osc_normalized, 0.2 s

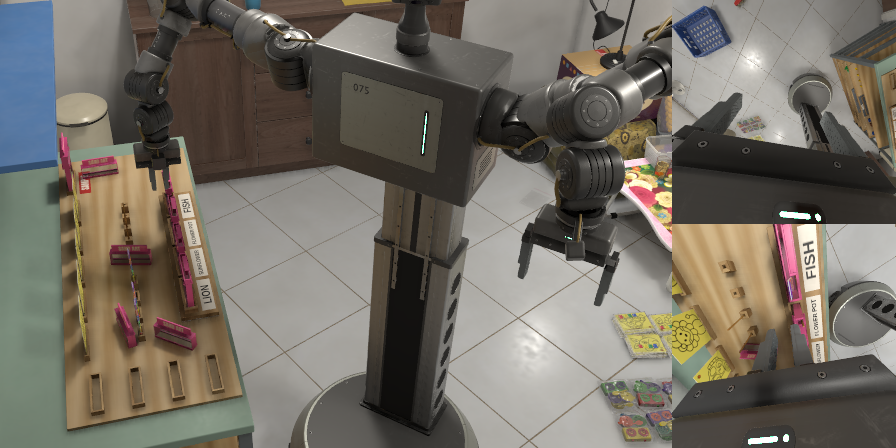R 100 -646 166, -1 -5 -100, -71 70 -3, 20. L 408 433 572, 0 0 -100, 0 -100 0, 110. Base. Camera 1414 578 1439, -69 -37 -62, -49 87 2

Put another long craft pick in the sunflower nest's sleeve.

[0.157, -0.184, -0.060, 0.024, 0.002, -0.001, 0.64, 0.000, 0.000, 0.000, 0.000, 0.000, 0.000, -1.00, 0.000, 0.000, 0.000]
